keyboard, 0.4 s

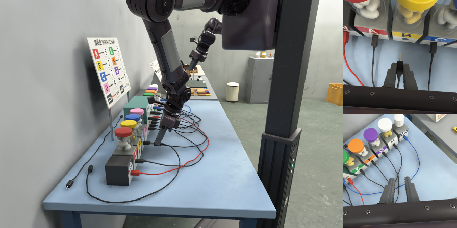R 119 178 1428, -41 85 34, 63 0 78, 20. L -52 380 823, -39 92 1, 2 0 100, 13. Base. Camera 462, 0 31 95, 100 0 0

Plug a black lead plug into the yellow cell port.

L> a9 f34 w8 e1 x13
